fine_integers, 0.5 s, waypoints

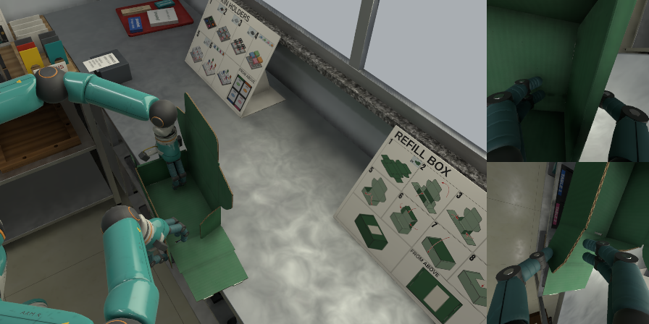R 492 -157 60, 42 16 -89, 85 26 45, 45, tips 0 -32 145, 12 31 147, -12 31 147. L 607 98 22, -2 6 -100, 0 100 6, 73, tips 0 45 145, 12 -46 147, -12 -44 146. Base. Camera 333 -738 948, 37 59 -72, 84 -54 0
49238,-15655,6007,16798,22774,5667,4541,0,-3193,14543,1151,3059,14708,-1152,3058,14697,60740,9765,2199,54,-31232,-916,7271,0,4490,14523,1151,-4633,14657,-1151,-4351,14624,0,0,0

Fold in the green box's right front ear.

54244,-12971,5890,8394,28068,5293,4600,0,-3221,14548,1152,3095,14714,-1152,3094,14703,60689,9951,912,128,-31161,-1471,7613,0,4515,14522,1151,-5008,14761,-1151,-4539,14728,-1,3,0
